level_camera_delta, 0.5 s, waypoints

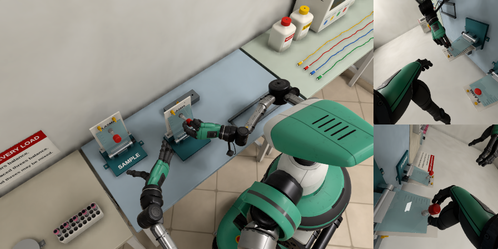R -12 1012 635, -60 25 76, -79 -28 -54, 36, tips 15 21 125, 24 72 126, 6 72 125, -10 41 65, -22 40 59. L -161 874 409, -60 25 76, -78 -1 -62, 96, tips 15 27 114, 21 -121 115, 4 -122 115, -13 -122 112, -28 -117 92. Base. Camera 1201, -2 85 53, 100 3 0

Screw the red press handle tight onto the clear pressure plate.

R499498501571470410499t500500500i500500500m500500500r500499501l501499501 L500500500t500501499i500500500m500500500r500500500l500498499 B500500500
